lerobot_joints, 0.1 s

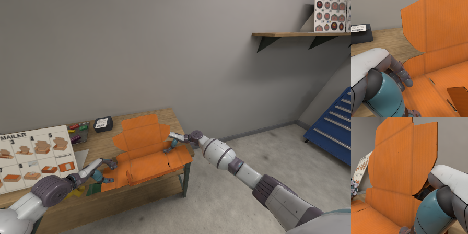R joints 40 33 -36 79 121 -47 -45, 691 -67 875, -12 80 -58, 74 47 49, 52, tips 21 22 150, 30 94 155, 6 95 154. L joints 18 58 -26 118 50 -39 46, 569 231 886, 4 -51 -86, -100 5 -7, 52, tips 21 -22 154, 30 -94 155, 6 -94 154. Torso joints 539. Base. Head -15 37. Camera 148 -21 1531, 77 -21 -60, -26 -97 0
{"right_j1.pos": 39.6, "right_j2.pos": 33.1, "right_j3.pos": -36.1, "right_j4.pos": 79.4, "right_j5.pos": 121.4, "right_j6.pos": -46.9, "right_j7.pos": -45.3, "right_grip.pos": 43, "right_thumb_x.pos": 20.8, "right_thumb_y.pos": 22.2, "right_thumb_z.pos": 149.6, "right_index_x.pos": 29.7, "right_index_y.pos": 93.8, "right_index_z.pos": 154.5, "right_middle_x.pos": 5.9, "right_middle_y.pos": 94.5, "right_middle_z.pos": 154.3, "left_j1.pos": 17.7, "left_j2.pos": 58.5, "left_j3.pos": -26.1, "left_j4.pos": 118.2, "left_j5.pos": 49.6, "left_j6.pos": -38.6, "left_j7.pos": 45.5, "left_grip.pos": 44, "left_thumb_x.pos": 21.0, "left_thumb_y.pos": -21.6, "left_thumb_z.pos": 153.6, "left_index_x.pos": 29.6, "left_index_y.pos": -93.9, "left_index_z.pos": 154.7, "left_middle_x.pos": 5.5, "left_middle_y.pos": -94.0, "left_middle_z.pos": 154.5, "t1.pos": 538.7, "forward.pos": 0.0, "left.pos": 0.0, "turn_left.pos": 0.0, "pan.pos": -15.1, "tilt.pos": 36.9}

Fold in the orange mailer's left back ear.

{"right_j1.pos": 39.5, "right_j2.pos": 32.7, "right_j3.pos": -35.7, "right_j4.pos": 78.4, "right_j5.pos": 121.5, "right_j6.pos": -47.4, "right_j7.pos": -46.9, "right_grip.pos": 51, "right_thumb_x.pos": 7.9, "right_thumb_y.pos": 13.1, "right_thumb_z.pos": 148.8, "right_index_x.pos": 29.7, "right_index_y.pos": 93.7, "right_index_z.pos": 154.5, "right_middle_x.pos": 6.0, "right_middle_y.pos": 94.6, "right_middle_z.pos": 154.2, "left_j1.pos": 23.1, "left_j2.pos": 60.0, "left_j3.pos": -29.6, "left_j4.pos": 111.3, "left_j5.pos": 61.7, "left_j6.pos": -33.4, "left_j7.pos": 33.8, "left_grip.pos": 43, "left_thumb_x.pos": 21.0, "left_thumb_y.pos": -22.1, "left_thumb_z.pos": 153.5, "left_index_x.pos": 29.6, "left_index_y.pos": -94.3, "left_index_z.pos": 154.7, "left_middle_x.pos": 5.5, "left_middle_y.pos": -94.0, "left_middle_z.pos": 154.4, "t1.pos": 538.2, "forward.pos": 0.0, "left.pos": -0.2, "turn_left.pos": 0.0, "pan.pos": -15.0, "tilt.pos": 36.9}
